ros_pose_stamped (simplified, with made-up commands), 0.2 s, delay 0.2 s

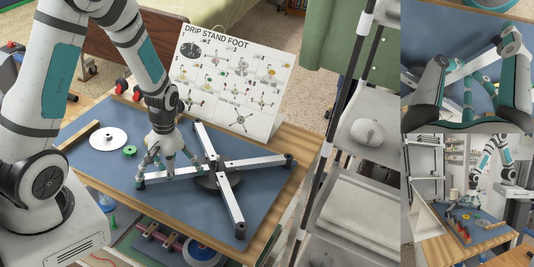R 438 101 60, 4 -5 -100, 37 93 -4, 25, tips 0 -23 146, 90 -29 145, 10 17 146, -9 17 145, -90 -29 145. Base. Camera -55 -645 908, 49 61 -62, 80 -60 5
pose: {position: {x: 0.4383, y: 0.1007, z: 0.0602}, orientation: {x: 0.187, y: 0.982, z: -0.023, w: 0.025}}
gripper: {position: 0.0252}
thumb: {thumb_x: 0.0000, thumb_y: -0.0229, thumb_z: 0.1462}
index: {index_x: 0.0900, index_y: -0.0290, index_z: 0.1452}
middle: {middle_x: 0.0099, middle_y: 0.0168, middle_z: 0.1456}
ring: {ring_x: -0.0095, ring_y: 0.0169, ring_z: 0.1448}
little: {little_x: -0.0896, little_y: -0.0289, little_z: 0.1454}
base: {forward: 0.0000, left: 0.0000, turn_left: 0.000}

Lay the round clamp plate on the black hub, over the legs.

pose: {position: {x: 0.4264, y: 0.1628, z: 0.0902}, orientation: {x: 0.147, y: 0.989, z: -0.018, w: 0.020}}
gripper: {position: 0.0409}
thumb: {thumb_x: 0.0000, thumb_y: -0.0288, thumb_z: 0.1462}
index: {index_x: 0.1096, index_y: -0.0351, index_z: 0.1323}
middle: {middle_x: 0.0159, middle_y: 0.0228, middle_z: 0.1466}
ring: {ring_x: -0.0166, ring_y: 0.0226, ring_z: 0.1463}
little: {little_x: -0.1063, little_y: -0.0340, little_z: 0.1355}
base: {forward: -0.0001, left: 0.0000, turn_left: 0.000}
